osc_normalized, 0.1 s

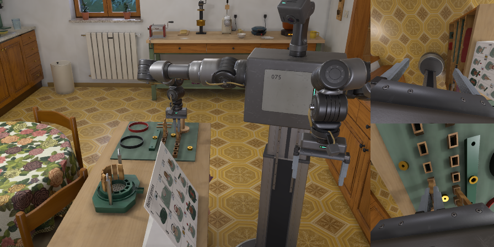R -174 -588 94, 0 0 -100, 26 -97 0, 8. L 538 108 380, 0 0 -100, 0 -100 0, 110. Base. Camera 1434 46 932, -85 -31 -42, -33 94 -2

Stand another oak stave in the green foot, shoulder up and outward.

[0.003, -0.002, 0.055, 0.000, 0.000, 0.000, 1.00, 0.000, 0.000, 0.000, 0.000, 0.000, 0.000, -1.00, 0.000, 0.000, 0.000]
